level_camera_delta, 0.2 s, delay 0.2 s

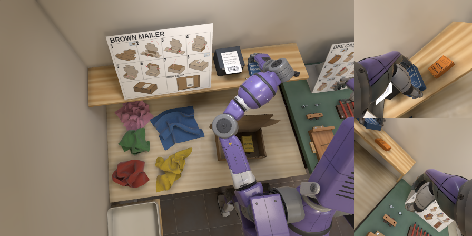R 721 866 402, 6 99 9, -26 -7 96, 44, tips 15 17 124, 21 76 125, 4 76 126, -13 76 122. L 367 877 530, -9 99 5, 8 6 -100, 75, tips 16 -3 125, 21 -93 126, 4 -93 125, -13 -93 122. Base. Camera 1216, -1 95 32, 100 1 0

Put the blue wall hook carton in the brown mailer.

R500500500500500500501t500501500i500500500m500500500 L503491441500515500485t499480499i500509501m500506500r501504500 B500500500
